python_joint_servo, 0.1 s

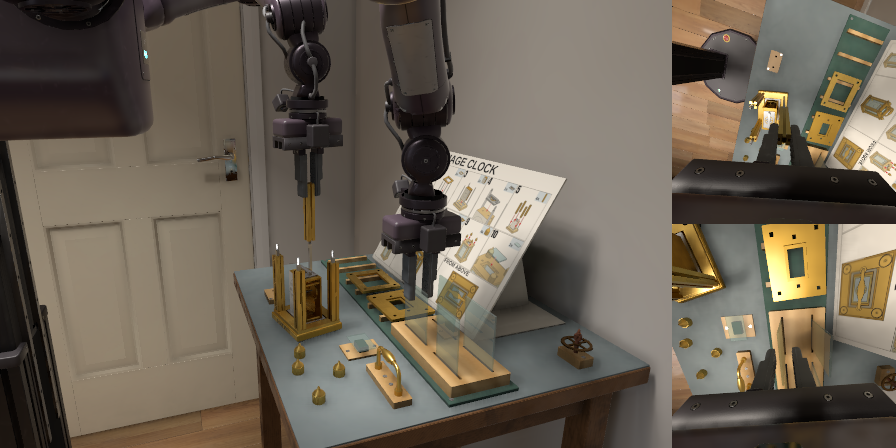R joints 93 23 -124 85 -57 6 62, 507 -129 102, 0 0 -100, 100 2 0, 20. L joints 110 21 -112 116 -69 10 106, 381 49 235, 0 0 -100, 97 22 0, 14. Torso joints 880. Base. Camera 168 -739 411, 30 91 -28, 95 -32 0
right.servo_j([1.632, 0.396, -2.163, 1.485, -1.003, 0.099, 1.085])
right.gripper.move(0.020)
left.servo_j([1.911, 0.371, -1.963, 2.033, -1.197, 0.168, 1.857])
left.gripper.move(0.014)
torso.move(0.880)
base.move(0.000, 0.000, 0.000)

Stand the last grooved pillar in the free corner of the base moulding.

left.servo_j([1.892, 0.361, -1.985, 2.022, -1.177, 0.143, 1.852])
left.gripper.move(0.000)
